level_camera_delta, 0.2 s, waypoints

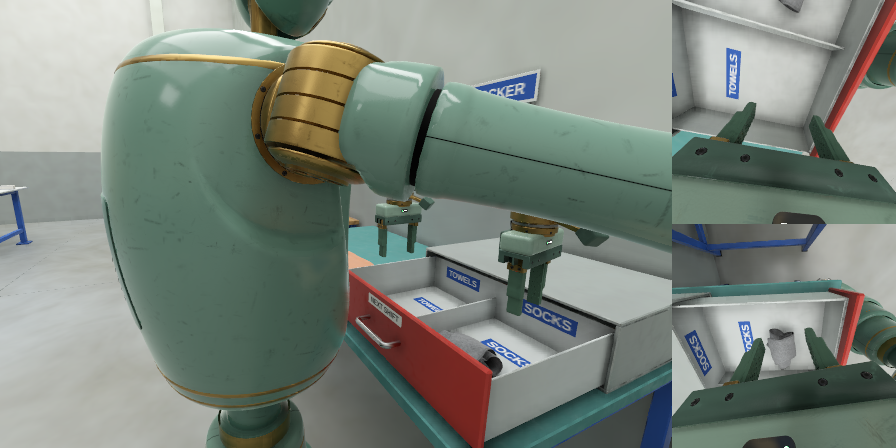R 315 234 498, 1 100 0, -82 1 -57, 56. L 160 238 805, 0 100 0, -91 0 -42, 75. Base. Camera 1265, 0 21 98, 100 -1 0

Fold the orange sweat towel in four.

R478501534500520501500 L500500500500500500500 B500500500
